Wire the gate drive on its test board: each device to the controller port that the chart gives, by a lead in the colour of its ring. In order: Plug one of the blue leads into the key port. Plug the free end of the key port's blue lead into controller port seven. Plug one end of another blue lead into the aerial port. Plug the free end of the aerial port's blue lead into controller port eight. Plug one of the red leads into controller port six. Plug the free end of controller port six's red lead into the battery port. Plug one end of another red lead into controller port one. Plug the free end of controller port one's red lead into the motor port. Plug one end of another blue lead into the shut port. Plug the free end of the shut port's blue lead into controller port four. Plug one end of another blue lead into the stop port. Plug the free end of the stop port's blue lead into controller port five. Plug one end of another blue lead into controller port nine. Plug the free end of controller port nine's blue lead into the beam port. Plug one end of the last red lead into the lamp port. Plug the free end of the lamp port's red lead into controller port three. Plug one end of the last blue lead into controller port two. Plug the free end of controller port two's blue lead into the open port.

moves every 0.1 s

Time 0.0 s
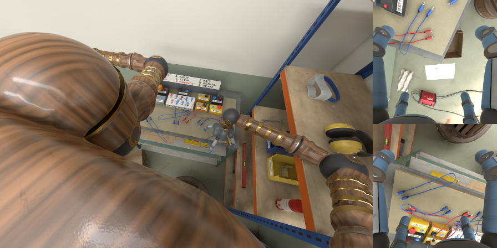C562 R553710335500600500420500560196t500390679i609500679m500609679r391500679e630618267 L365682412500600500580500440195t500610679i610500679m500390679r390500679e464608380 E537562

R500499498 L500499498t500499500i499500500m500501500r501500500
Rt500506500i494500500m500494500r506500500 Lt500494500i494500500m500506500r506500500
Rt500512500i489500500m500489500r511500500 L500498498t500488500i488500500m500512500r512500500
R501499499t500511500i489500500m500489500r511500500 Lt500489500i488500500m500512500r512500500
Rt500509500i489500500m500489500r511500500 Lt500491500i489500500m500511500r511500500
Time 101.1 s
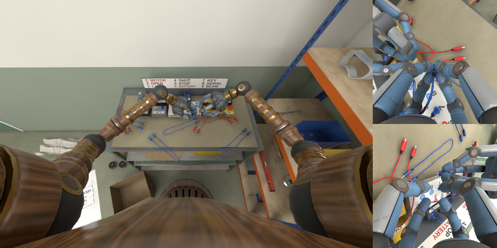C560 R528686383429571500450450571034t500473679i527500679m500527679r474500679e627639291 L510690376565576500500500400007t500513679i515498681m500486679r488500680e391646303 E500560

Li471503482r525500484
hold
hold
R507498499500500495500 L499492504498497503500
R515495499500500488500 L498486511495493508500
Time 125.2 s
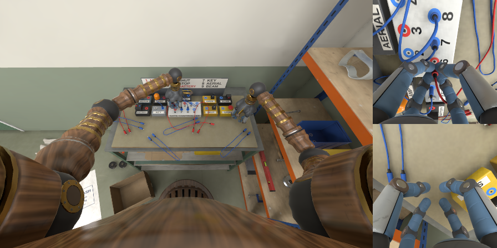C560 R596706381500600500499500600034t500474678i526500679m500527679r474500678e632639283 L477705406492600497570504429007t500513679i514501679m501487680r487500680e409623334 E500560

L499509499
L499507499
L499505499
L500504499
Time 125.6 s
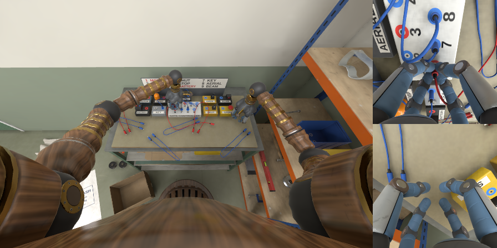C560 R596706381500600500499500600034t500474678i526500679m500527679r474500678e632639283 L477708406492600497571504429007t500513679i514501679m501487680r487500680e410624334 E500560

L499503498
L499503499
hold
hold
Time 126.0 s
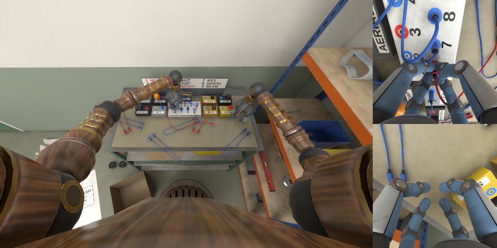C560 R596706381500600500499500600034t500474678i526500679m500527679r474500678e632639283 L477709406492600497570504429007t500513679i514501679m501487680r487500680e410624334 E500560

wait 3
Lt500470478i458499466m499543464r544500464
L500504499t500468476i456499462m499546460r546500460e502498502
L500507499i455499462
L499509499t500468476
L499511499
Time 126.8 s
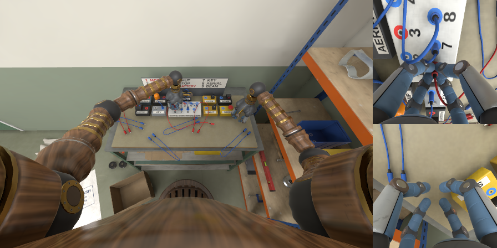C560 R596706381500600500499500600034t500474678i526500679m500527679r474500678e632639283 L477710406492600497570504429006t500513679i513501679m501487680r487500680e410624334 E500560

L499511499
L499513499
L499514499
hold
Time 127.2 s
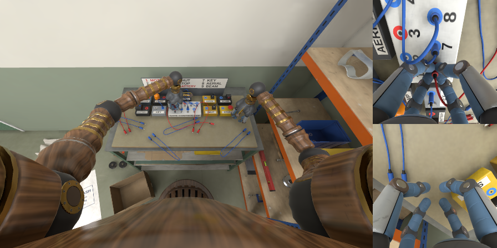C560 R596706382499600500499500600034t500474678i526500679m500527679r474500678e632639285 L477710407492600498571504429006t500513678i513501678m501487679r487500679e411624335 E500560

hold
L499507499
L499501499
L499499499
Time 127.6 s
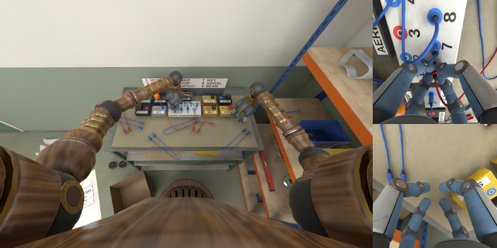C560 R596706382500600500499500600034t500474678i526500679m500527679r474500678e632639284 L477710407492600497570504429006t500513679i513501679m501487679r487500680e411624334 E500560

L499498499
hold
hold
hold
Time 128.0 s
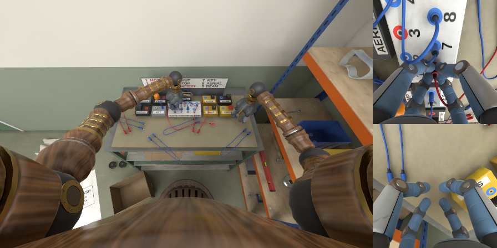C560 R596706381500600500499500600034t500474678i526500679m500527679r474500678e632639283 L477710406492600497570504429006t500513679i513501679m501487679r487500680e410624333 E500560

hold
R499490499 L500499499i456499463
R497479499500498500500 L500500499t500481485i470499476m499531474r532500474
R489463499500493500500 Lt500506496i500499493m499500492r501500492
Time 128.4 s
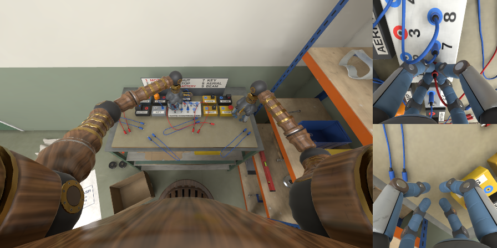C560 R596702381500600500498500600034t500474678i526500679m500527679r474500678e633638283 L477710406492600497571504429007t500513678i513501679m501487679r487500679e410624333 E500560

R478453499500489500500e506481520 Lt500522500i523499500m499477499r477500499
R459459500500486499500e499483528 Lt500526502i527499502m499473502r473500501
R442474501500484499500e495480537 L499496498t500521503i529500504m500473504r473500503
R433496500500482500500e490482540 L498494498t500508501i520500502m500489502r488500502
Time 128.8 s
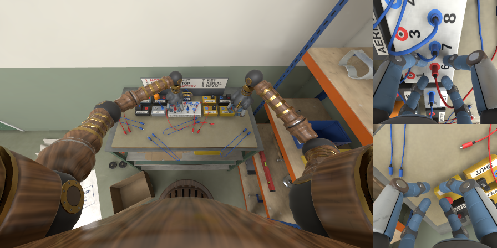C560 R579686382500600501478499597034t500474678i526500679m500527679r474500678e634631294 L477710406492600498570504429055t500538679i536500678m500463679r463500678e410624334 E500560

R436515501499483500500e482492534 L499486499t500501500i513500500m500498500r498500500
R451536500499485501500e477507521 L502468500500502498500t500499500i508500500r502500500e494487506
R470547500500488501500e480513509 L503451499500505494500i503500500e486486504
R486539498501492501500 L501448491501514484500i498501501e472506486
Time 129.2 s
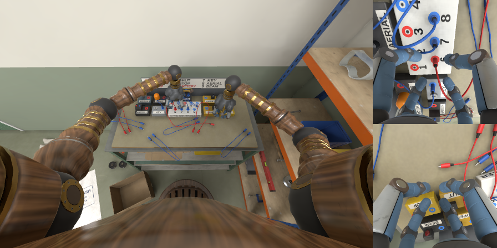C560 R559699382500600499456501590034t500474678i526500679m500527679r474500678e627631302 L479697405496600498568501427059t500539679i549500678m500461679r461500679e406620334 E500560

R495525498501496501500 L498454484502522475500i492500500e462519470
R499512498501498500500 L494468474504525471500i491500500e458527459
L493482467507525470500i493500500e462533450
L494490462509524471500i496500500e470538443
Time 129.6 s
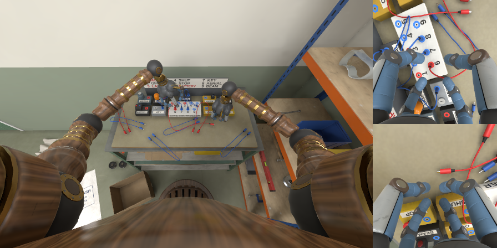C560 R558706382500600500452500588034t500474678i526500679m500527679r474500678e625633302 L479682396534594500536487407059t500539679i541500679m500461679r461500679e388632317 E500560

L496491459511522472500e479539439
L497492458513520473500
L498492465511515479500
R500500499 L499494473507510487500
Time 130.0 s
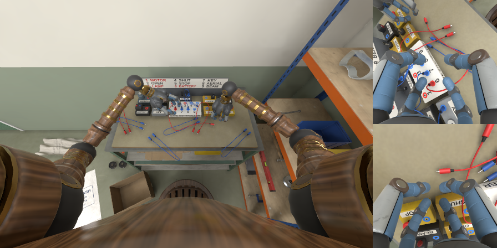C560 R558706382500600500452500588034t500474678i526500679m500527679r474500678e626633302 L479677380566575501505498400059t500539679i539500679m500461679r461500679e382648290 E500560

L500497484503505493500
hold
hold
R500499499 L500500499
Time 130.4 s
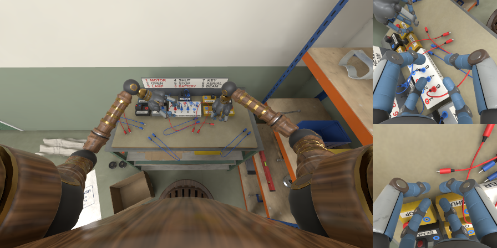C560 R558706383500600500453500588034t500474678i526500679m500527679r474500678e625633303 L478677376571571500500500400059t500539679i539500679m500461679r461500679e383651285 E500560

hold
hold
L500499498
R500499498 L501499498
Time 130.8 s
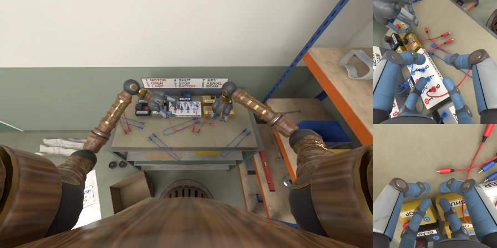C560 R558706382500600500452500588034t500474678i526500679m500527679r474500678e625633302 L479677376571571500500500400059t500539679i539500679m500461679r461500679e383651285 E500560

hold
hold
hold
R499502496
R498507491500499500500
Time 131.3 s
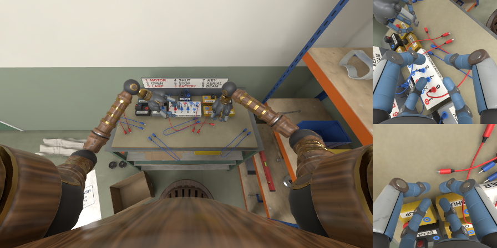C560 R558706382500600500453500588034t500474678i526500679m500527679r474500678e625633302 L479677376571571500500500400059t500539679i539500679m500461679r461500679e383651285 E500560

R495515486500496500500
R494523483500495500500
R495527485500496500500
R497527491500497500500
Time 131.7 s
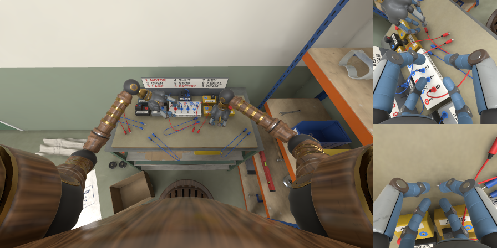C560 R556716376500600500448500585034t500474678i526500679m500527679r474500678e625638298 L479677376571571500500500400059t500539679i539500679m500461679r461500679e383651285 E500560

R499519496
R499509498
R500503499
R500500499
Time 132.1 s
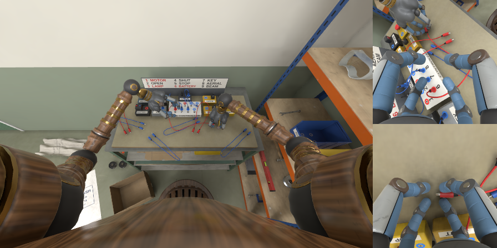C560 R555721375500600500446500584033t500474678i526500678m500526678r474500678e623639296 L479677376571571500500500400059t500539679i539500679m500461679r461500679e383651285 E500560

hold
Ri501501500
Rt500502500i498500500m500498500r502500500
Rt500507500i492500500m500492500r507500500
Rt500504500i497500500m500497500r503500500
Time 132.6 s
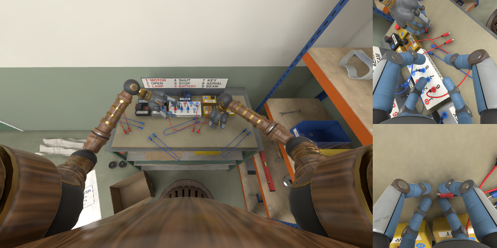C560 R555721375500600500446500584025t500478678i522500679m500523679r477500679e623639297 L479677376571571500500500400059t500539679i539500679m500461679r461500679e383651286 E500560

Rt500503498i494500497m500494497r507500497
Rt500506496i489500494m500489494r511500494
R500499499t500508496i486500493m500486493r513500493
hold
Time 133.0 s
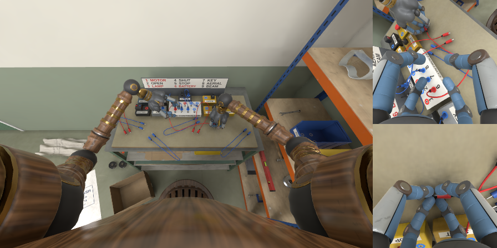C560 R555721375500600500446500584014t500484675i517497676m497517676r487500674e623639296 L479677376571571500500500400059t500539679i539500679m500461679r461500679e383651285 E500560

Ri491503496r504500498
Ri493504496m504492496
hold
hold
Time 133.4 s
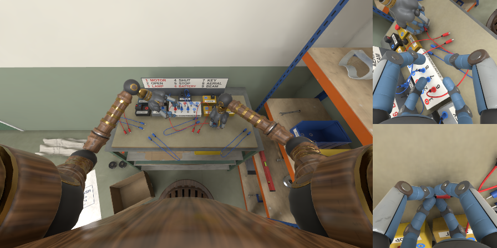C560 R555721375500600500446500584011t500486674i515496675m496516676r489500672e623639297 L479677376571571500500500400059t500539679i539500679m500461679r461500679e383651285 E500560

hold
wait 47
R500495499
R500486499500500501500e504494504
R499468499500499505500e510490502
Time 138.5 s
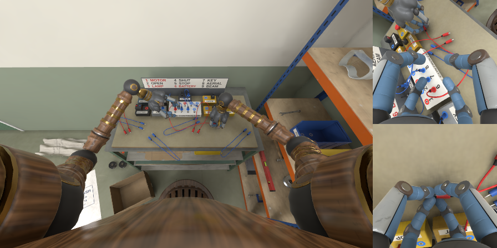C560 R555719375500600500446500584011t500486674i515496675m496516676r489500672e624638297 L479677376571571500500500400059t500539679i539500679m500461679r461500679e383651285 E500560

R495451500500498509500e513489498
R482447499501496515500e509494497
R466453499501494520500
R451469500501493524500
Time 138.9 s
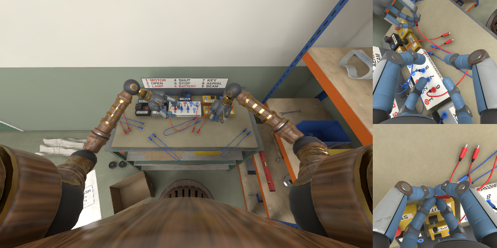C560 R547698375479598501443487581011t500486674i515496675m496516675r489500672e628636295 L479677376571571500500500400059t500539679i539500679m500461679r461500679e382651286 E500560

R441485500502493526500
R436496500503493527500e475526490
R435499500504494526500e472526491
R438501500504495522500
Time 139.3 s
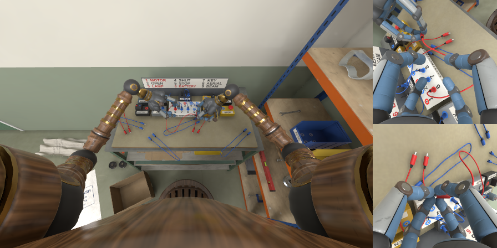C560 R519694376445583500444463574011t500486674i515496675m496516675r489500672e619646291 L479677376571571500500500400059t500539679i539500679m500461679r461500679e383651285 E500560

R443501500503497518500
R458500499502498513500
R474500499502499507500
R488500499
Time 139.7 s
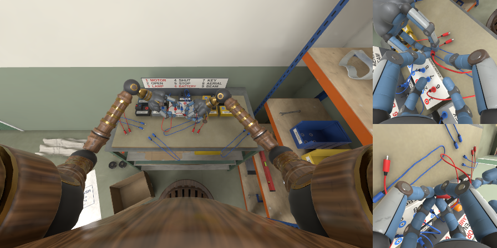C560 R500694376430572500449451571011t500486674i515496675m496516675r489500672e609653291 L479677376571571500500500400059t500539679i539500679m500461679r461500679e383651285 E500560

hold
hold
R500499498500500501500
hold
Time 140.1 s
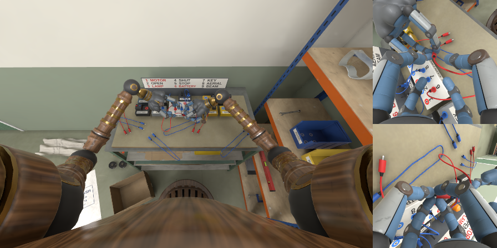C560 R499694376429571500450450571011t500486674i515496675m496516675r489500672e608653290 L479677376571571500500500400059t500539679i539500679m500461679r461500679e383651286 E500560

R500500499
L501500500
hold
hold
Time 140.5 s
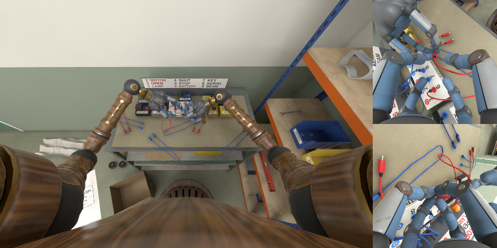C560 R499694376429571500450450571011t500486674i515496675m496516675r489500672e608653290 L479677376571571500500500400059t500539679i539500679m500461679r461500679e383651286 E500560

hold
L500499498
hold
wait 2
L501500499
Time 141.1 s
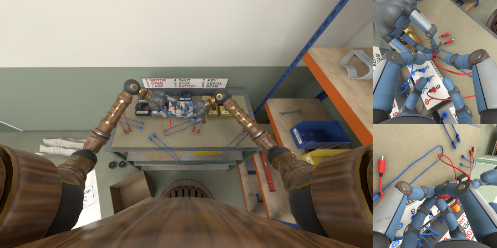C560 R499694376429571500450450571011t500486674i515496675m496516675r489500672e608653290 L479677376571571500500500400059t500539679i539500679m500461679r461500679e383651286 E500560

L504502499501500501500
L510506498501500503500
L519512497502499507500
L526518496502498509500e508499512
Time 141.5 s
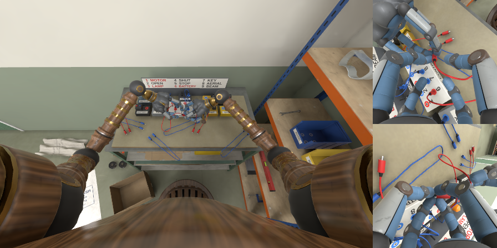C560 R499694376429571500450450571011t500486674i515496675m496516675r489500672e608653290 L485681376566575502501502400059t500539679i539500679m500461679r461500679e385652287 E500560

L527522497502498508500e510500511
L522522499502498505500e511503508
L514515499e509503504
L506507499e505502502
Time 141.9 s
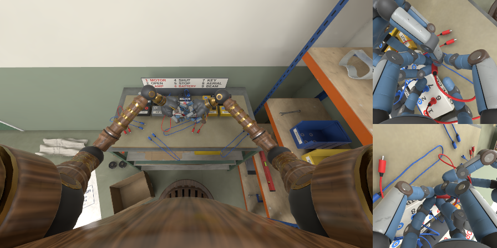C560 R499694376429571500450450571011t500486674i515496675m496516675r489500672e608654290 L493689376561579504503504400059t500539679i539500679m500461679r461500679e388653290 E500560

L501502499
hold
hold
hold
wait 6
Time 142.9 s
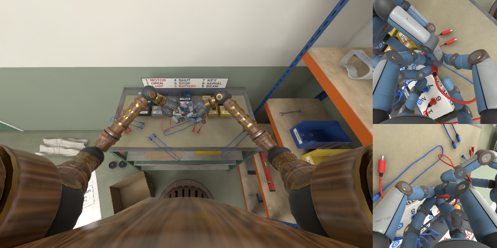C560 R499694376429571500450450571011t500486674i515496675m496516675r489500672e608653290 L493690376561579505503504400059t500539679i539500679m500461679r461500679e389653290 E500560

Li489500501r511500501
hold
Li489500501r511500501
Li489500500r511500500
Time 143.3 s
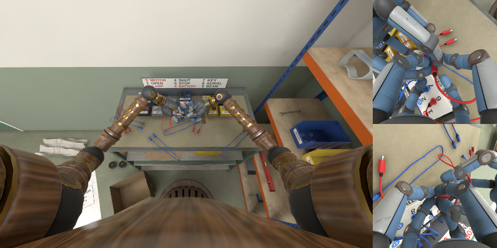C560 R499694376429571500450450571011t500486674i515496675m496516675r489500672e608653290 L493690376561579505503504400059t500539679i528500680m500461679r472500680e389653290 E500560

Li489500500r511500500
Li489500500r511500500
Li489500498r511500498
hold
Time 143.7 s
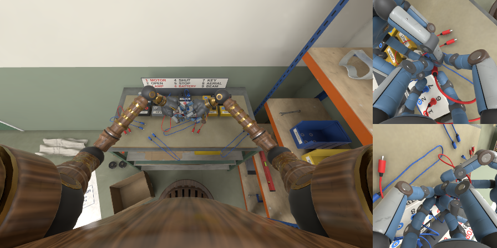C560 R499694376429571500450450571011t500486674i515496675m496516675r489500672e608653290 L493690376561579505503504400059t500539679i516500680m500461679r485500680e389653290 E500560

Li494500498
Li492500497r504500499
Li489500496r507500498
Li486500494r509500497
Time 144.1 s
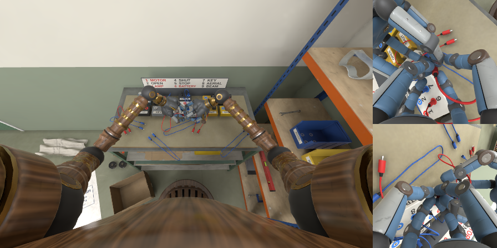C560 R499694376429571500450450571010t500486674i515496675m496516675r489500672e608653290 L493690376561579505503504400059t500539679i514500681m500461679r485500681e389653290 E500560

Li485500493r511500496
Rt500497502i499504500m504499500r496500503 Li484501491r514500493
Rt500495502i501504500m504501500r494500503 Li484501490r516499491
Rt500492503i506504502m504506502r490500505
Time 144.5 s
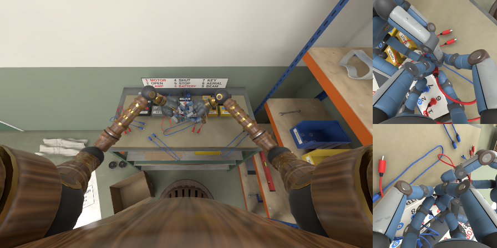C560 R499694376429571500450450571015t500482676i517496676m497517676r485500675e608653290 L493690376561579505503504400059t500539679i513500680m500461679r485500681e389653290 E500560

Rt500491503i509504503m503509503r488500504
Rt500492503i509503503m502509503r489500504
Rt500495501i508502502m501508502r493500502
Ri506501502m501505501
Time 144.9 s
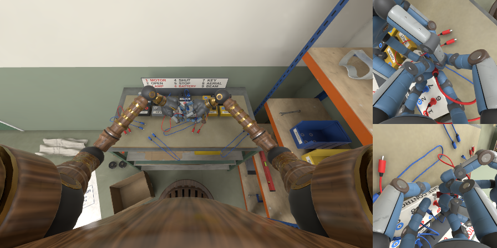C560 R499694376429571500450450571032t500473679i525500678m500525678r474500679e608653290 L493690376561579505503504400059t500539679i514500680m499460679r486500681e389653290 E500560

R501499499i505501501
R502500499i504500501m500503501
R508498498m500503501
R514495499e508496498
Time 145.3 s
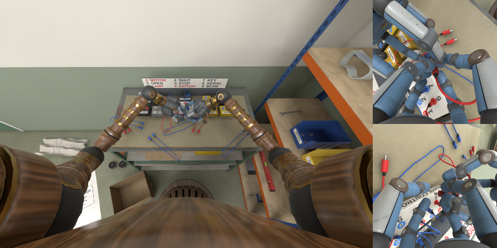C560 R502694376429571500450450571036t500473679i529501679m501528679r473500679e609653289 L493690376561579505503504400059t500539679i514500680m500461679r486500681e389653290 E500560

R517490505i500499500m499500500e510492504
R517485511i498499500m499499500e509489511
R515482515e508487515 L500499499
R514482515i498500500m500499500e507487515
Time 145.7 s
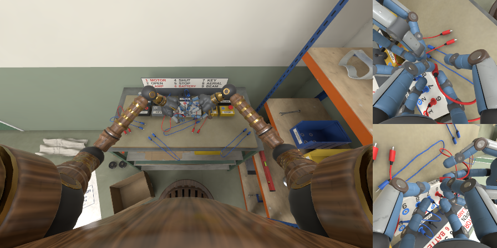C560 R509687382429571500450450571035t500473679i528500679m500528679r473500679e613650292 L493690376561579505503504400059t500539679i514500680m500461679r486500681e389653290 E500560

R509488510
R503495503
hold
R500499498
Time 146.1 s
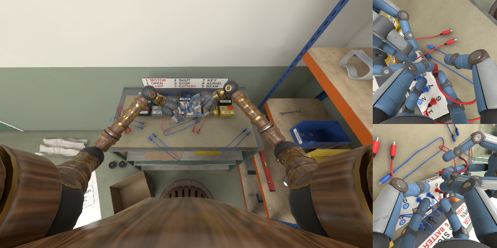C560 R510685383429571500450450571035t500473679i527500679m500527679r473500679e614647294 L493690376561579505503504400059t500539679i514500680m500461679r486500681e389653290 E500560

Lt500493500i498500499m500507500r503500498
Lt500486503i497500497m500511501r505500496
Lt500486503i495500496m500511501r505501495
Lt500484501i492500495m500511501r507501495
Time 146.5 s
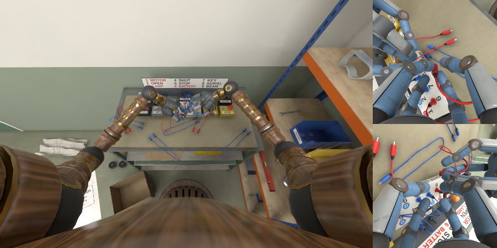C560 R510685383429571500450450571035t500473679i527500679m500527679r473500679e614647294 L493690376561579505503504400035t500526682i515500679m500471680r485500679e389653290 E500560

Lt500485497i490500494m500511500r509501494
Li488500494m500511500r512500494
Li486500493m500511499r514500494
hold
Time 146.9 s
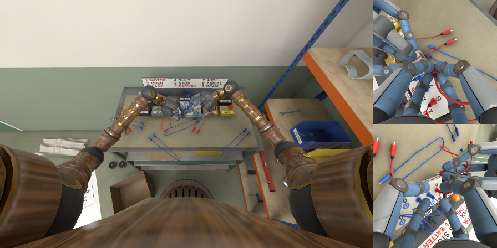C560 R510685383429571500450450571035t500473679i527500679m500527679r473500679e614647294 L493690376561579505503504400012t500515680i514499679m500483680r486500679e389653290 E500560

hold
hold
Lt500496498i496501498m500505497r504500498
Lt500488493i484501490m500517490r516500490
Lt500480488i472501482m500528482r528500482
